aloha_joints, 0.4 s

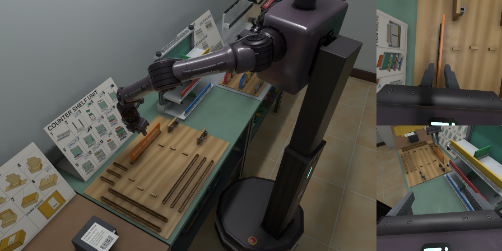R joints 81 82 -108 113 -28 34 45, 416 -185 314, 12 83 -54, 99 -14 0, 110. L joints 79 58 -125 65 -36 29 32, 491 420 118, 8 -33 -94, -97 -24 0, 22. Torso joints 888. Base. Camera -380 1006 1137, 50 -52 -69, -72 -69 0
[1.375, 1.006, -2.179, 1.134, -0.631, 0.502, 0.551, 0.20, 1.414, 1.431, -1.886, 1.974, -0.489, 0.589, 0.782, 1.00, 0.888, 0.000, 0.000, 0.000]

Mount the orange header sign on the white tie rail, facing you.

[1.328, 1.013, -2.134, 1.103, -0.640, 0.504, 0.516, 0.20, 1.414, 1.430, -1.886, 1.972, -0.489, 0.589, 0.782, 1.00, 0.888, 0.000, 0.000, 0.000]
